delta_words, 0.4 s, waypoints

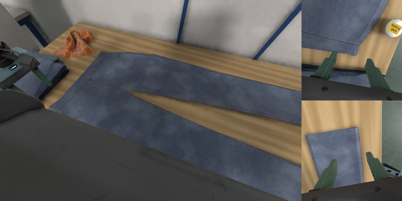R 488 334 -130, -1 100 0, -27 0 -96, 60. L -375 333 251, 0 100 0, -41 0 -91, 60. Base. Head 20 58. Camera 1272, 0 85 53, 100 0 0

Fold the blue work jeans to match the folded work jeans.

R right 3 down 10 near 12 cw 4 L left 19 down 9 near 3 ccw 4 B500500500 E499499
